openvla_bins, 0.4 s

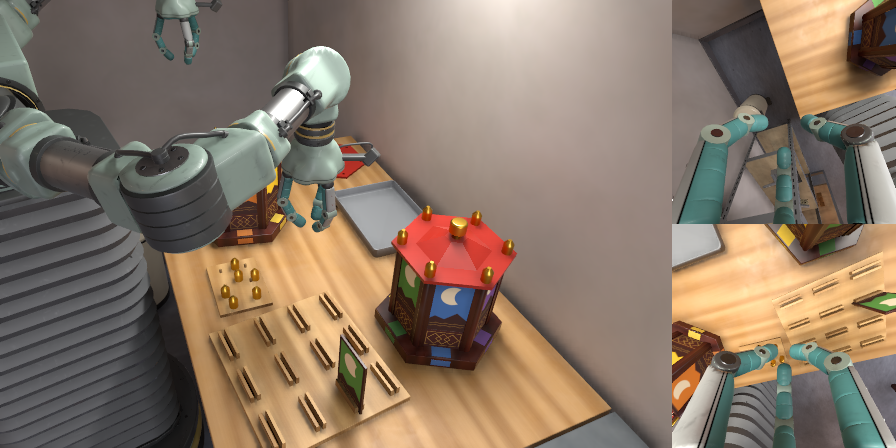R -40 -9 853, -5 79 60, -39 54 -74, 17, tips 0 -17 147, 14 8 147, -15 9 147. L -367 -407 1243, -4 80 60, 55 52 -66, 43, tips 0 30 147, 25 -15 147, -25 -15 147. Base. Camera 713, 4 -80 -60

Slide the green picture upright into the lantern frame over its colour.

158 186 68 130 94 102 31 128 128 128 128 128 128 128 128 128 128 128 128 128 128 128 78 128 128 128 128 128 128 128 128 128 128 128 128
